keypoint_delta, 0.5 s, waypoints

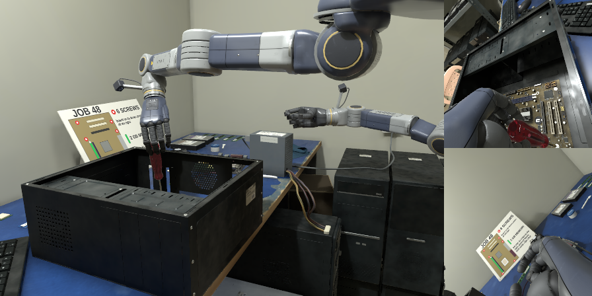R 232 185 1221, -85 5 -52, -52 -1 85, 8, tips 18 31 106, 18 63 108, 7 44 74, -10 40 66, -21 39 60. L -194 227 954, 8 99 12, -3 -12 99, 23, tips 15 -29 124, 21 -68 125, 3 -65 125, -13 -62 121, -28 -65 109. Base. Camera 411, 0 24 97, 100 2 0

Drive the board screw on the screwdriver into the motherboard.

R500500500t500499500i500500500m500500500r500500500l500500500 L506501497505501485486499518t504463483i499526490m501513494r500500500l500499500 B500500500
